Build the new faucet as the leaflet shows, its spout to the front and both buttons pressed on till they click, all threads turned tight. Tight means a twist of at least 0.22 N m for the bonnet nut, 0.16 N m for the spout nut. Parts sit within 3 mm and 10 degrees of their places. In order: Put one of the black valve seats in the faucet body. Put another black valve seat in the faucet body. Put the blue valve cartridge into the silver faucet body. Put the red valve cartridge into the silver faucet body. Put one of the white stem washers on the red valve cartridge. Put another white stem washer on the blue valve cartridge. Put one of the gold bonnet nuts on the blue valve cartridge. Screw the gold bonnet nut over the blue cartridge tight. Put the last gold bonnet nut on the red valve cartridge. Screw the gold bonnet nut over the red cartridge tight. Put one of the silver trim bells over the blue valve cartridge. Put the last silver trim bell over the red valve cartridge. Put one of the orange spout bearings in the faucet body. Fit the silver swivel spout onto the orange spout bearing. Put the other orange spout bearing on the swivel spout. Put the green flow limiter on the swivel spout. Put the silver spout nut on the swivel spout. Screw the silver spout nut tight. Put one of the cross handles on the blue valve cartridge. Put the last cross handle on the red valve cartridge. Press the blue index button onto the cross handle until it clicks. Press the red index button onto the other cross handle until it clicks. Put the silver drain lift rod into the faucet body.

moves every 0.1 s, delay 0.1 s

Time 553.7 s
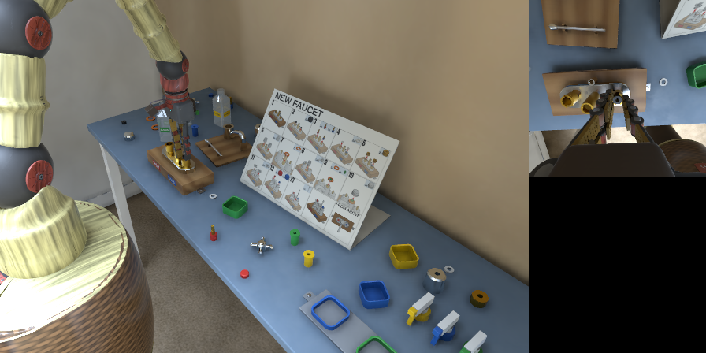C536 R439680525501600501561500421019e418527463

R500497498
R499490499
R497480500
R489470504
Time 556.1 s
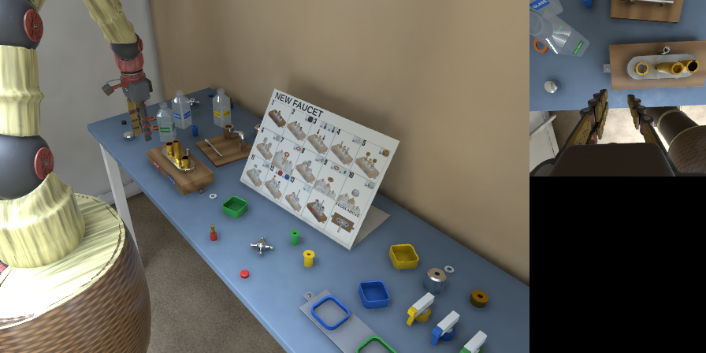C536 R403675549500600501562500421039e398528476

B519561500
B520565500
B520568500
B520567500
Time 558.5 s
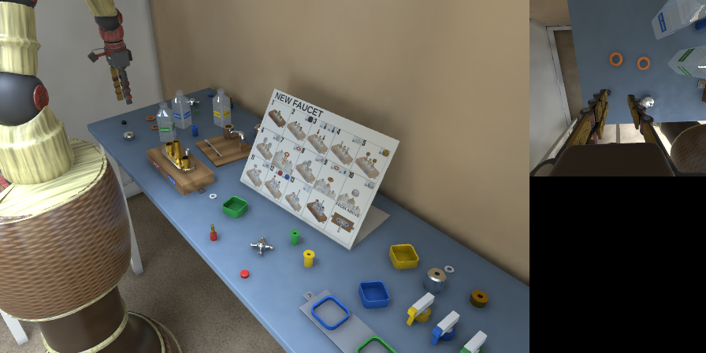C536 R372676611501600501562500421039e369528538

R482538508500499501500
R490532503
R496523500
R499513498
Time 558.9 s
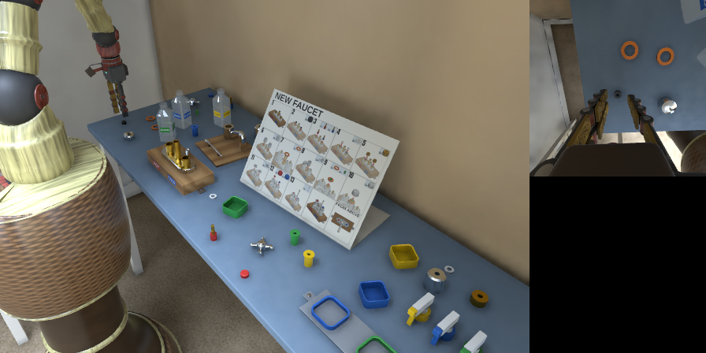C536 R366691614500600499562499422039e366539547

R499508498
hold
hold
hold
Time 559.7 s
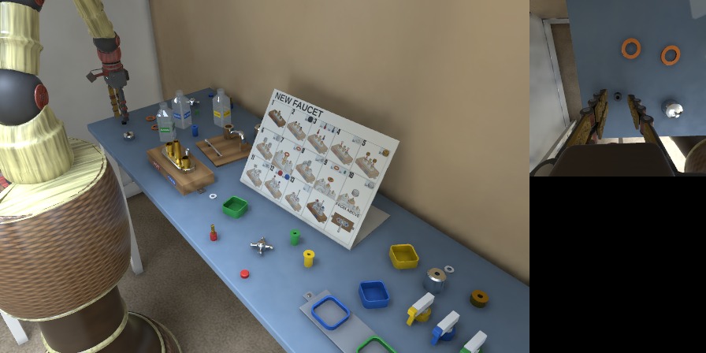C536 R366695614500600500562500422039e366542549

R500507498
R500510498
R500508498
R500504498
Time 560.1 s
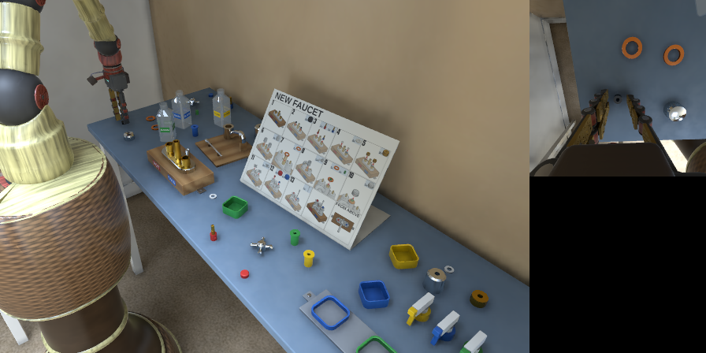C536 R366698614500600500562500422032e366543550

R500500498
hold
R500498498500500500482
hold
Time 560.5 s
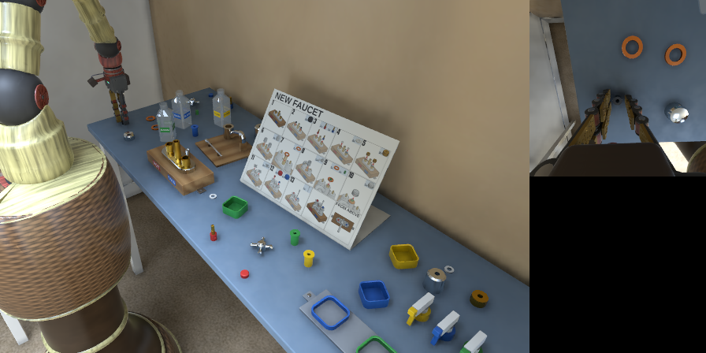C536 R366699614500600500562500422027e366544551

hold
hold
hold
hold
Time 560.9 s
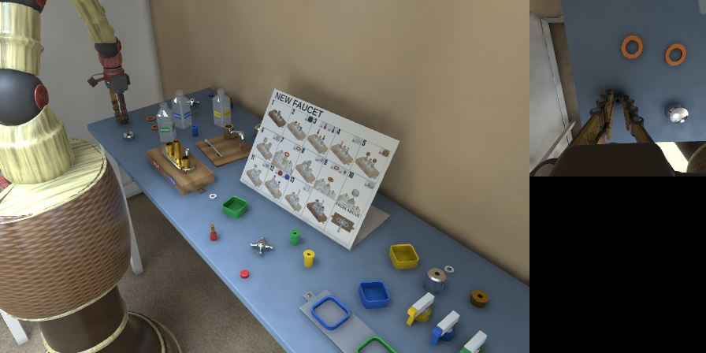C536 R366699614500600500562500422016e366544551

hold
hold
R500493498
R500485498
R504473495
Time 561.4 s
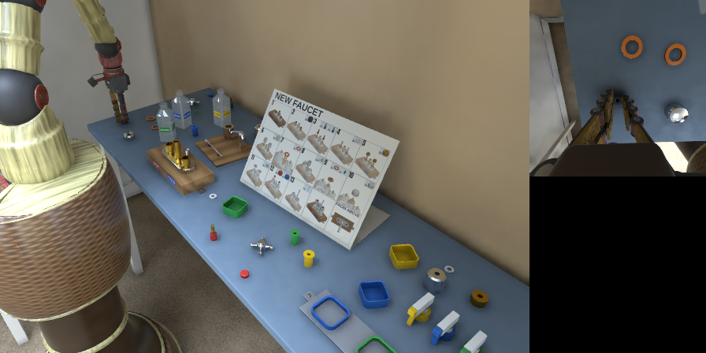C536 R366699614500600500562500422016e366544551

R509464488
R516459480
R523462471
R530468464
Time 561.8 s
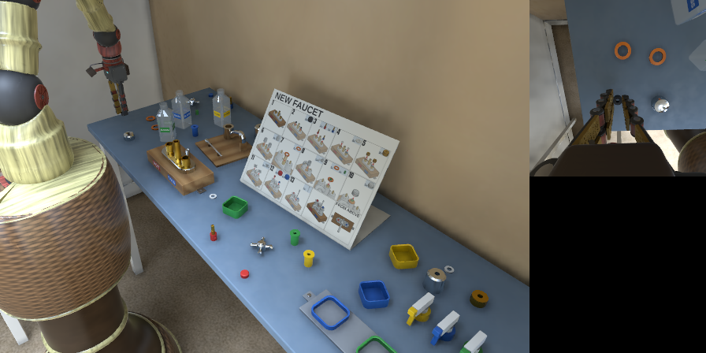C536 R369686610500600501562501422016e367534543

R533475460
R535482458
R535487456
R536489456
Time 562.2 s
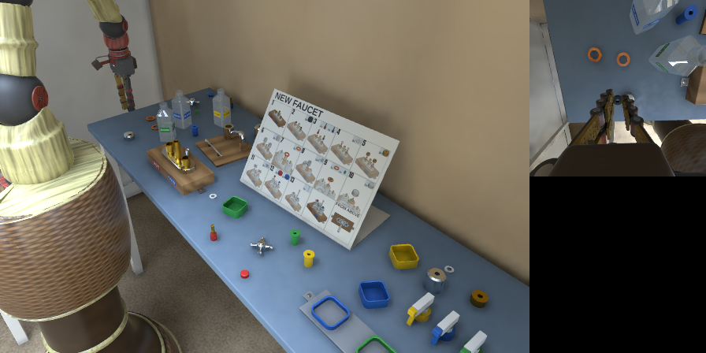C536 R382676595499600501562501422016e374523530

R536490456
R536492455
R536492455
R537492456
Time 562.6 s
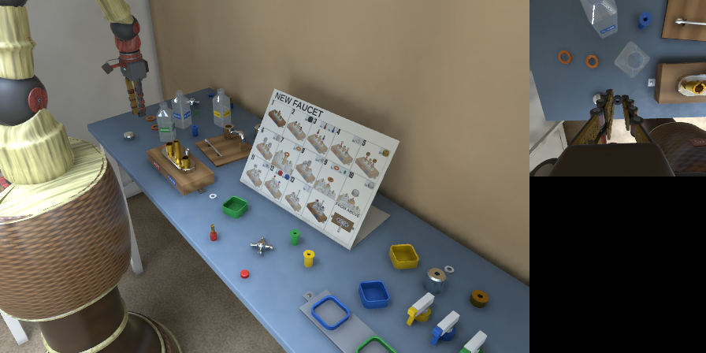C536 R398672576499600501562501422016e382516516

R537492456
R536494456
R536496456
R534502459
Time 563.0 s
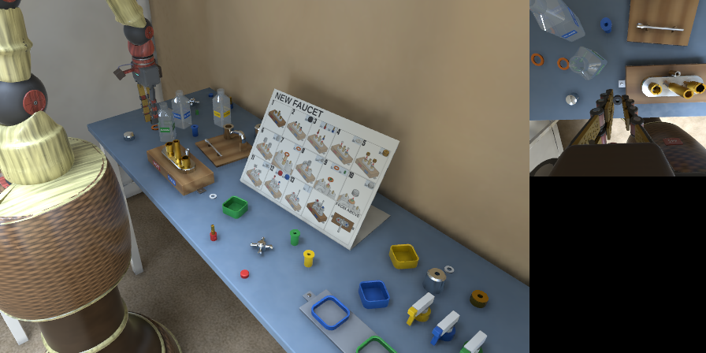C536 R411670561499600501562501422016e386513508

R529509464
R521514475
R512516485
R505514493
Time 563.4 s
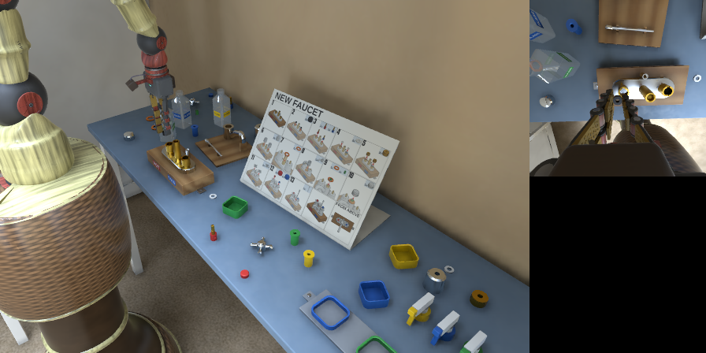C536 R423672547499600501562501422016e392513503

R501510497
R500505498
hold
hold
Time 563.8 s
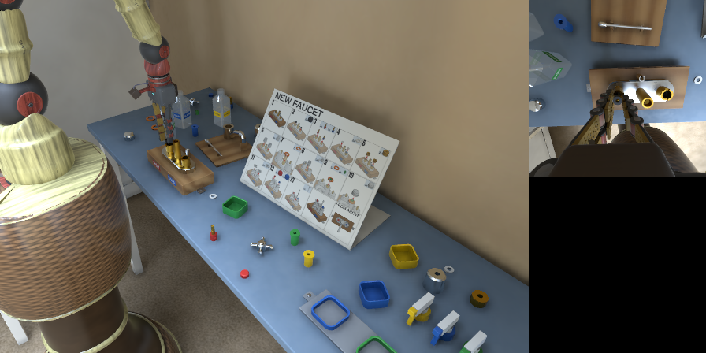C536 R424677545500600500562500422016e395515505

hold
R500499499
hold
hold
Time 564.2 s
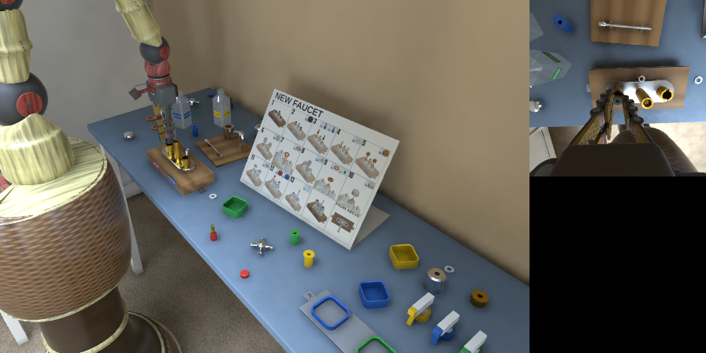C536 R424678545500600500562500422016e395516505

R501500499501500499500
R502502499
R501503498
R501502499
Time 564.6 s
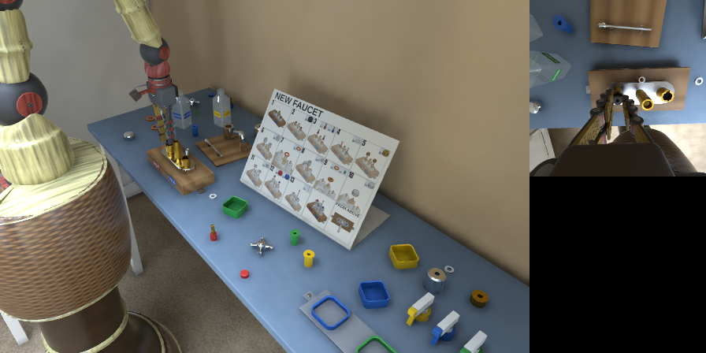C536 R424679545501600501562500422016e395516506

R500501499
R500501499
hold
hold
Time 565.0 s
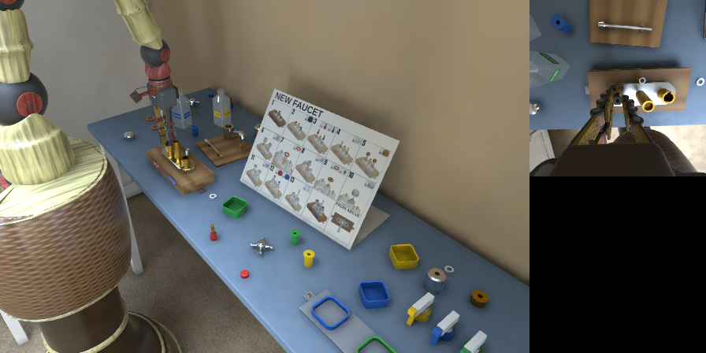C536 R424680545501600501562500422016e396517507

hold
hold
R500500499500500500510
R500500499500500500507
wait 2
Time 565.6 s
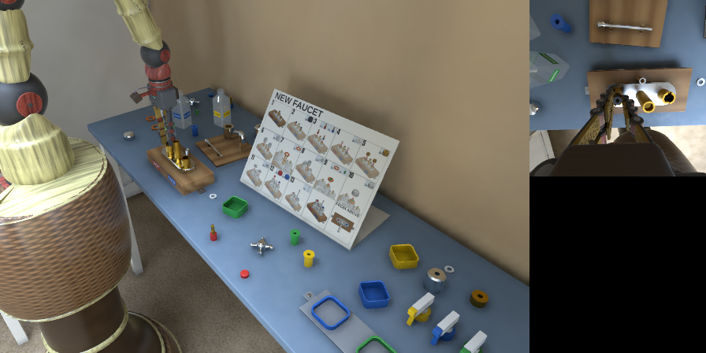C536 R424680545501600500562500422016e396517507

hold
hold
R500498499
R500490500
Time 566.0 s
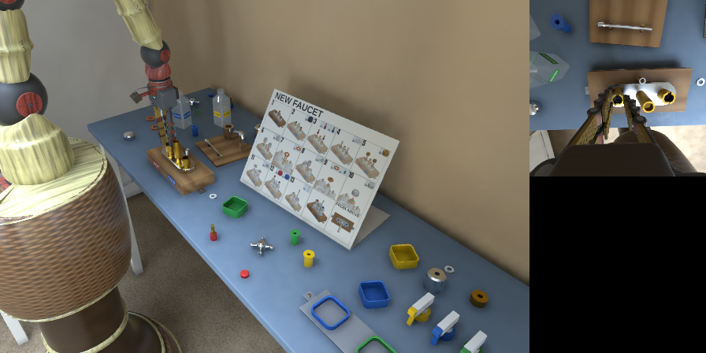C536 R425680545501600500562500422023e396517507

R502481504501500499516
R506473515501501499500
R511471526501502499500
R517475540501502499500
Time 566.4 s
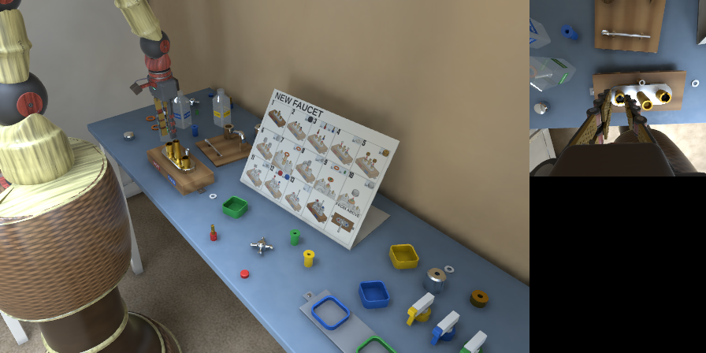C536 R427671551502600502561500421029e393513504

R519481546501502499500
R520486550501503498500
R521488551501503498500
R520490550502502498500
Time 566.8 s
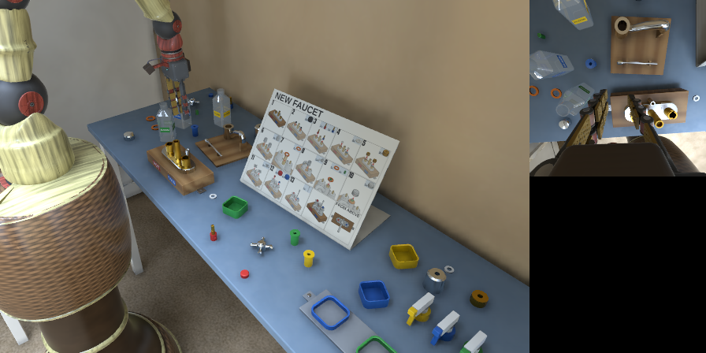C536 R434666569504600502559499419039e394515509

R521490550502502498500
R520490550502502498500
R520489551502503498500
R520490551502503498500
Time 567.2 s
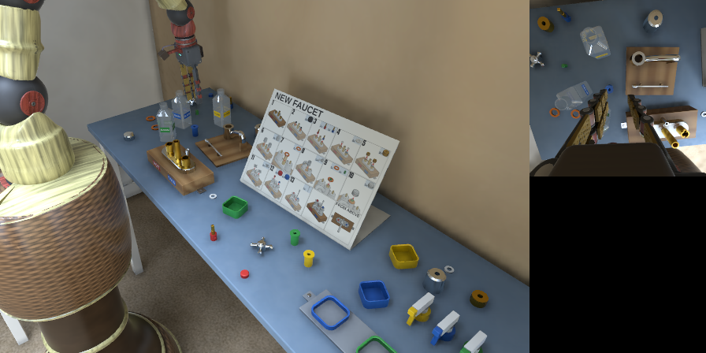C536 R442662590506600503556499417039e398521519

R521491551502502498500
R521493550502502498500
R521494551503502498500
R521497551503502498500
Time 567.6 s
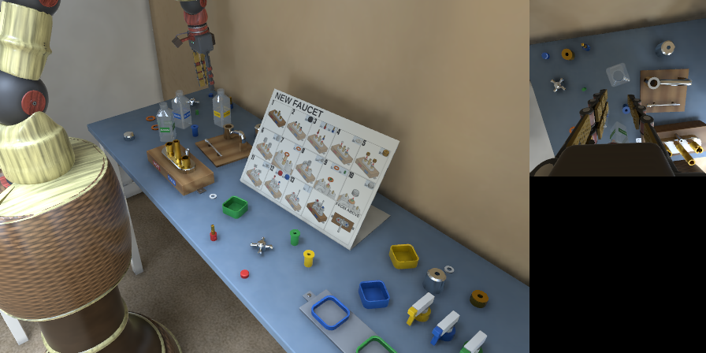C536 R451660611508600504553499415039e402529530

R521501550502502498500
R520508549502502498500
R520514548502503497500
R517524543503503497500
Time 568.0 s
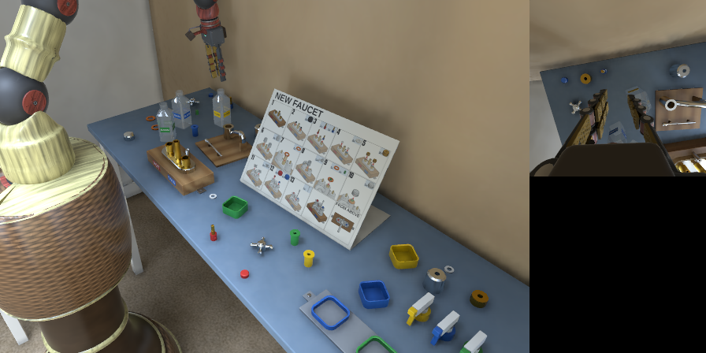C536 R459662631511599505551499414039e407542542

R514532537
R510537525502501499500
R507536514502501499500
R503528505
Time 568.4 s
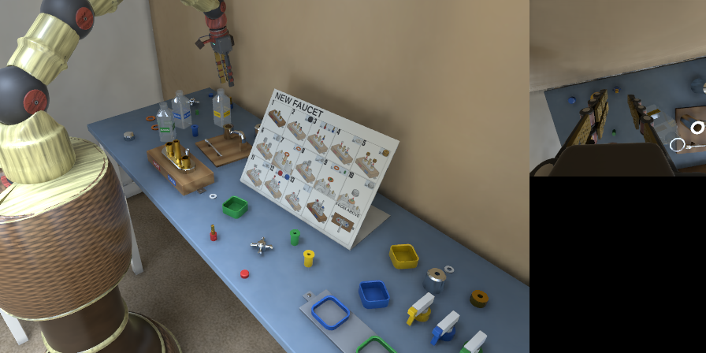C536 R464675646513599506548499412039e411561554

R501519500
R500511498
R500507497
hold
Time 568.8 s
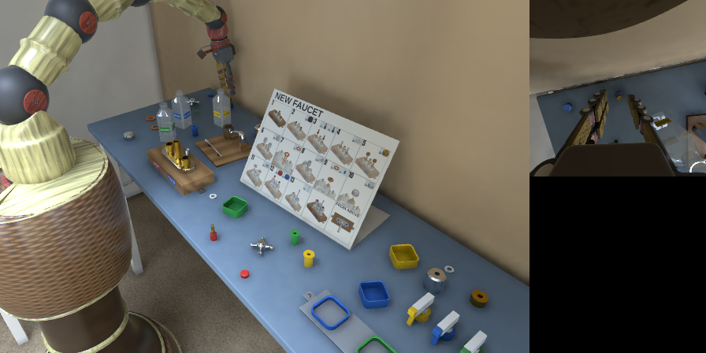C536 R465683647513599507548500412039e412568556

R500500498
hold
hold
R499505497500500500489
R499513496
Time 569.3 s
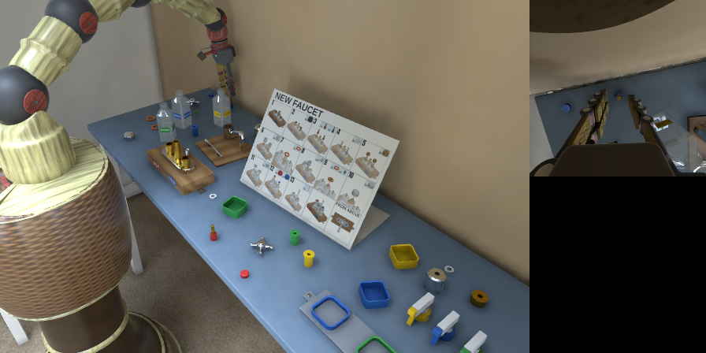C536 R465684646513599508548500412039e412569556

R499521496
R500521498
R500519498
R499516498
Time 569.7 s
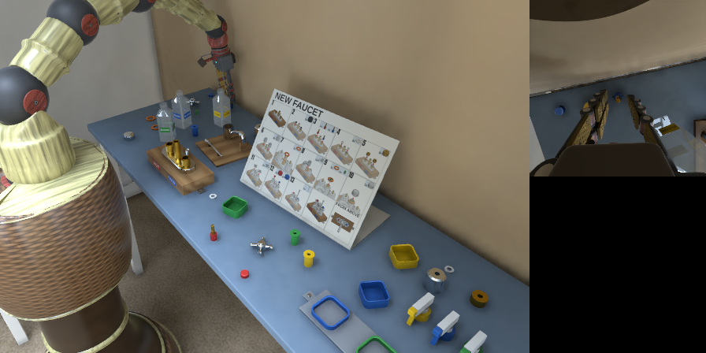C536 R465691646513599507548500412036e413573557

R499508498
R499502498
hold
R500497498501500500482
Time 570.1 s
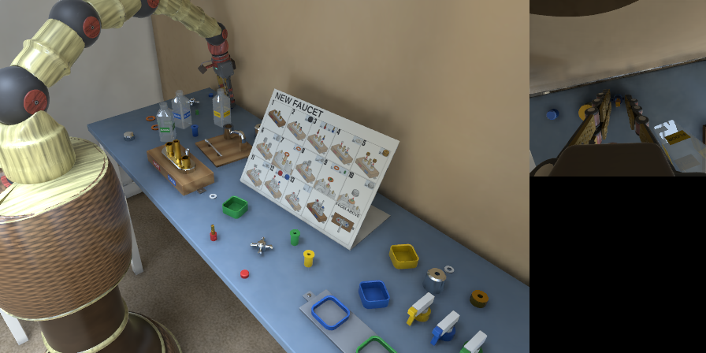C536 R465696646513599507548500412028e413576558

R500498498
hold
hold
hold
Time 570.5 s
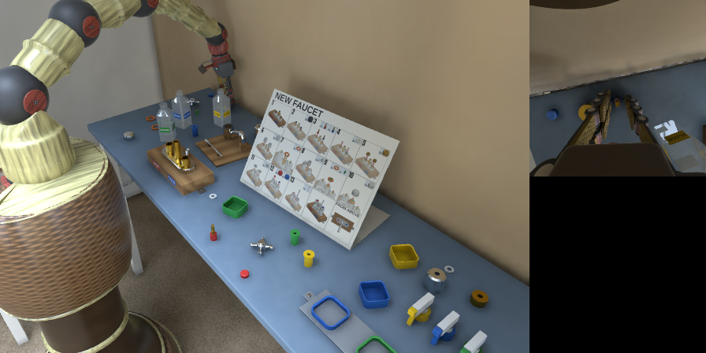C536 R465696646513599508548501412026e413576558

hold
hold
hold
hold
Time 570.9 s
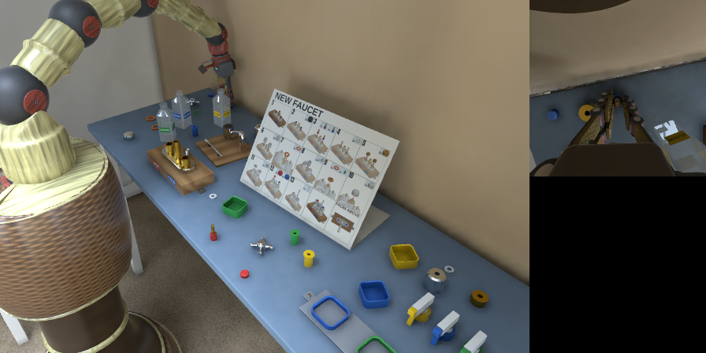C536 R465696646513599508548501412016e413576558

hold
R499496498
R499489498
R499478498
R500463497
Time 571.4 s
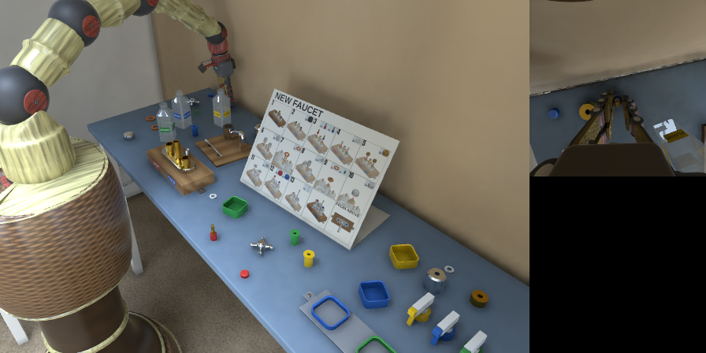C536 R465695646513599508548501412016e413575557

R499453494
R498447488499505500500
R496445482499510500500
R495447474499515500500
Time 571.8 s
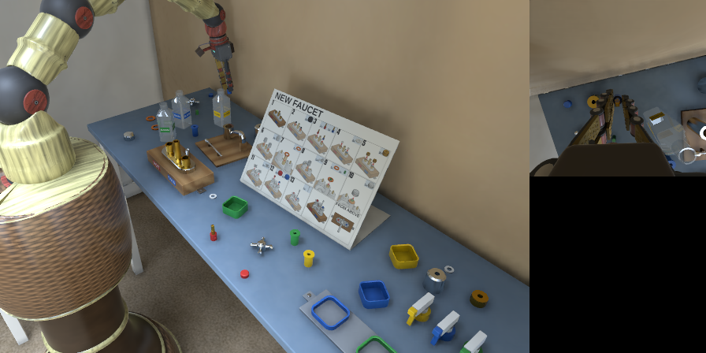C536 R464677643514599508544501410016e411563553

R493452467500517500500
R492460458500518500500
R490467452499518500500
R489476447499518501500
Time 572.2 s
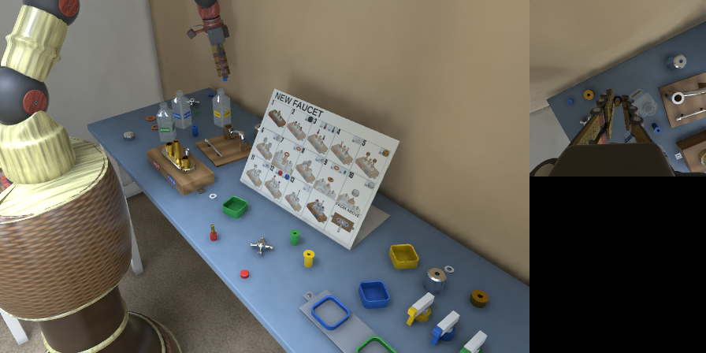C536 R462659630516599505523501403016e407544544

R488484444499518501500
R488492442499518501500
R488497442499518501500
R488502441499519501500
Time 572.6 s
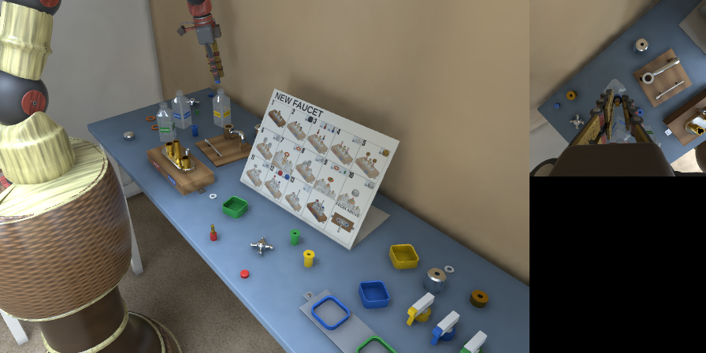C536 R457653608516599501499501400016e402529530

R488505441499519500500
R488508442499518500500
R488510443499518500500
R488510443499518501500
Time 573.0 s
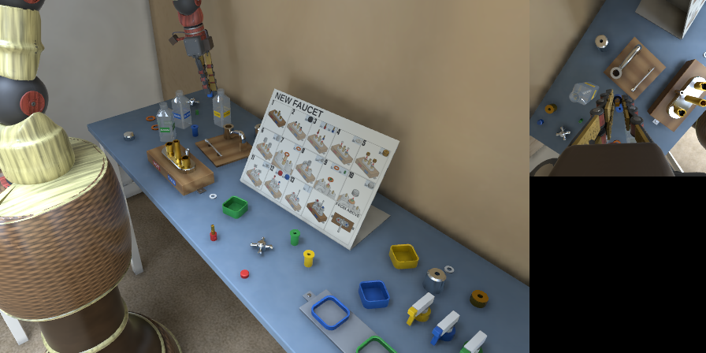C536 R452656585516599497474501404016e399521519

R488510443499518501500
R488510443500517500500
R488510443500517500500
R488510444500518500500
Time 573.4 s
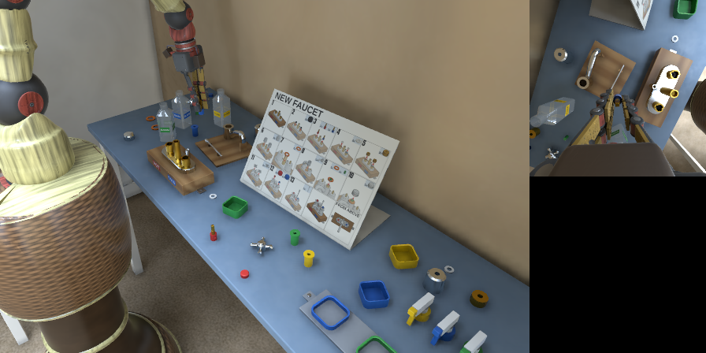C536 R447661563514599494451501413016e396516509

R488510444499518500500
R488511444499518500500
R489512445499517500500
R490515451499515501500
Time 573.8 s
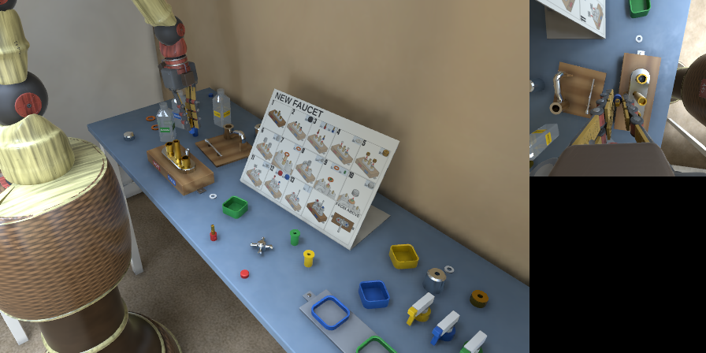C536 R442666541512599490431501428016e394513500

R491516460499513500500
R494516474500510500500
R496515485500506500500
R499511493500503500500
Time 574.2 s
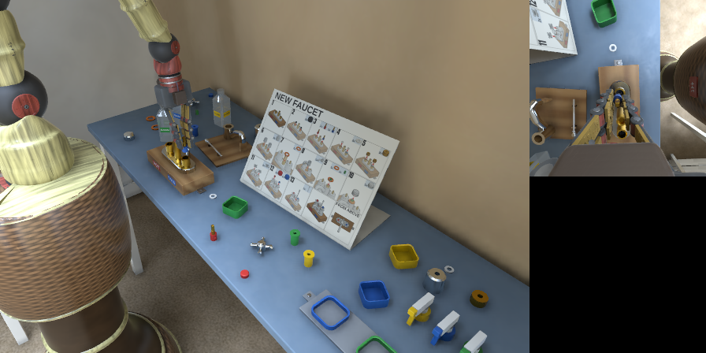C536 R439673527510599488420501440016e395514496

R499507497
R500503498
hold
hold
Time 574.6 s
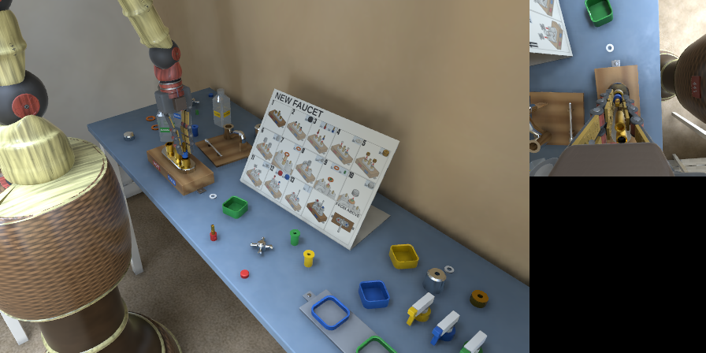C536 R439676526509599488419500442016e397516497

R500498499
hold
R500499499
R500501497501500501500
hold
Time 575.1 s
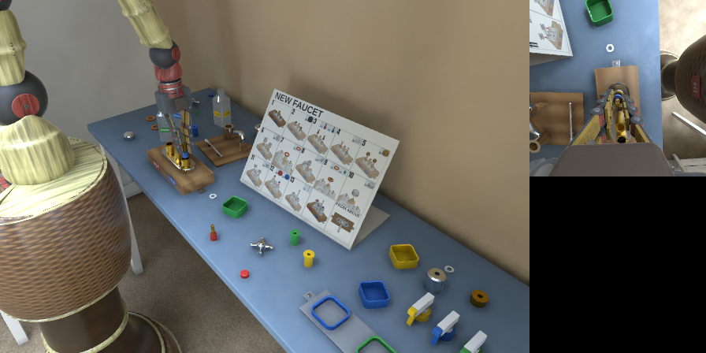C536 R439676526509599488419501442016e397516497

R500501497
R501501498
R500502498
hold
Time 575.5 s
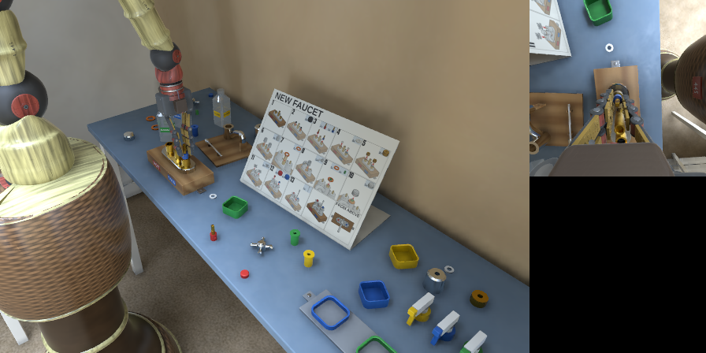C536 R440677525508599489419500442016e398516497

hold
hold
R500501499
R500504499
R500505499
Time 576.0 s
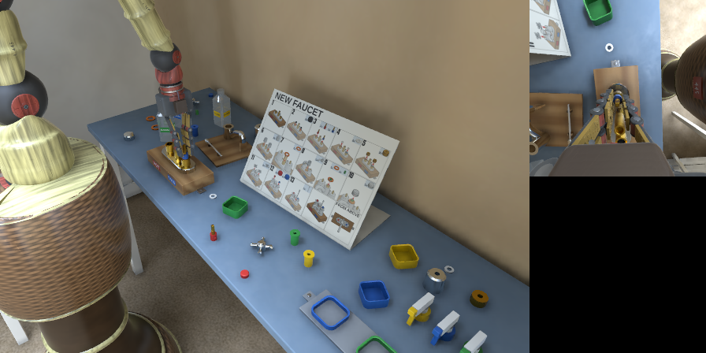C536 R440678525509599489419500442016e398517497

R500505499
R500502499501500500500
hold
R500499498
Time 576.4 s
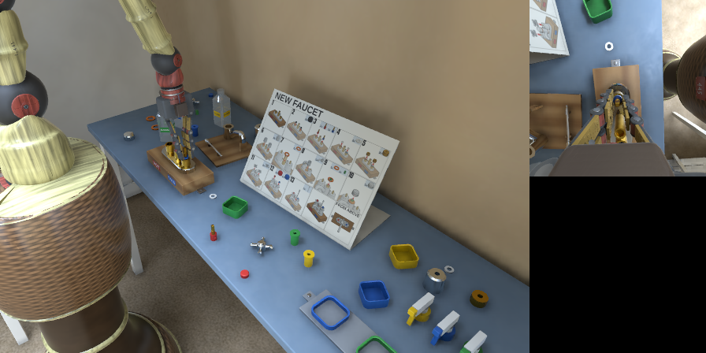C536 R440680525508599489419500442016e399518499

hold
hold
R500499499500500500510
R500499499500500500507
hold
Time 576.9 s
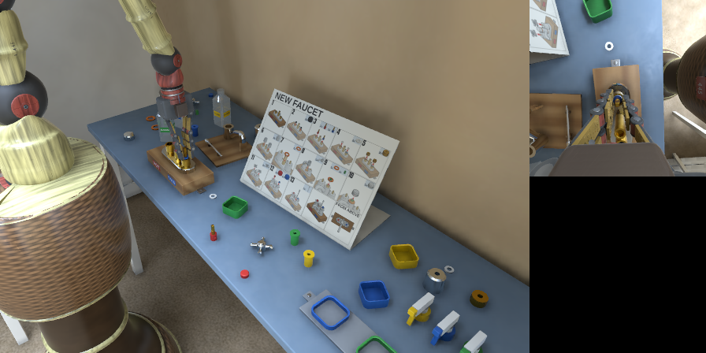C536 R440680525508599489419500442016e400518498

hold
hold
R499499498
R500494498
